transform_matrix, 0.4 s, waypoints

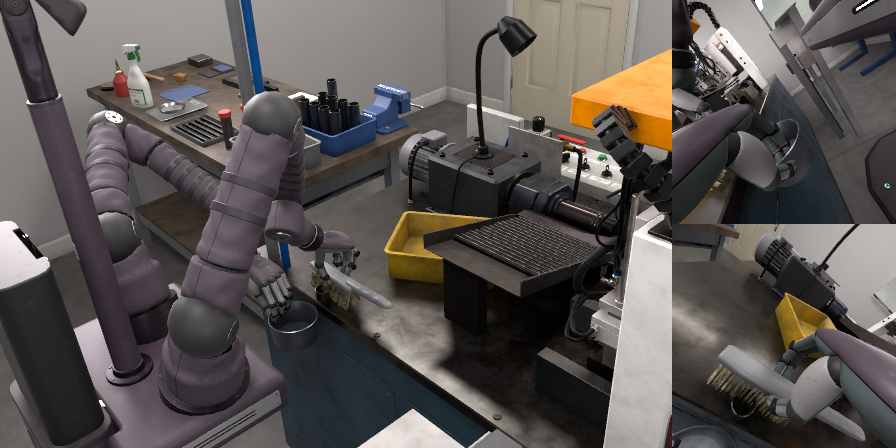R 502 33 64, 11 0 -99, 99 -1 11, 30, tips 15 19 140, 24 64 140, 7 64 140, -9 37 58, -23 35 52. L 359 117 -22, 1 -34 -94, -7 94 -34, 0, tips 16 -35 139, 20 -50 141, 4 -44 139, -13 -45 136, -27 -51 120. Camera -284 -1085 986, 50 71 -50, 78 -62 -9
right matrix: 0.008 0.994 0.110 0.502 1.000 -0.008 0.000 0.033 0.001 0.110 -0.994 0.064; gripper: 0.030; thumb: 0.015 0.019 0.140; index: 0.024 0.064 0.140; middle: 0.007 0.064 0.140; ring: -0.009 0.037 0.058; little: -0.023 0.035 0.052
left matrix: -0.997 -0.074 0.012 0.359 -0.073 0.936 -0.343 0.117 0.014 -0.343 -0.939 -0.022; gripper: 0.000; thumb: 0.016 -0.035 0.139; index: 0.020 -0.050 0.141; middle: 0.004 -0.044 0.139; ring: -0.013 -0.045 0.136; little: -0.027 -0.051 0.120

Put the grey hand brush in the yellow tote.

right matrix: 0.008 0.994 0.109 0.469 1.000 -0.008 -0.002 0.033 -0.001 0.109 -0.994 0.065; gripper: 0.015; thumb: 0.017 0.049 0.131; index: 0.022 0.048 0.135; middle: 0.006 0.050 0.134; ring: -0.009 0.036 0.058
left matrix: -0.997 -0.073 0.013 0.359 -0.073 0.936 -0.344 0.117 0.013 -0.344 -0.939 -0.022; thumb: 0.009 -0.062 0.128; index: 0.019 -0.032 0.132; middle: 0.005 -0.039 0.135; ring: -0.011 -0.039 0.132; little: -0.027 -0.050 0.120
